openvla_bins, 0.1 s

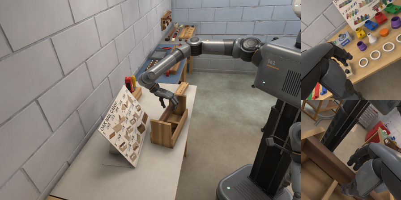R 112 36 1187, 20 83 52, 94 -1 -34, 46, tips 17 17 124, 27 80 124, 6 79 124, -15 77 120. L 449 321 638, 9 82 57, 21 -57 80, 96, tips 16 10 123, 29 -102 125, 6 -104 124, -18 -104 121. Base. Camera 892, -8 -82 -57

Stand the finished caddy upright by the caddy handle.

127 120 122 128 128 128 121 128 128 128 128 128 128 128 128 128 128 128 128 128 128 128 128 128 128 255 128 128 128 128 128 128 128 128 128 128 128 128 128 128 128
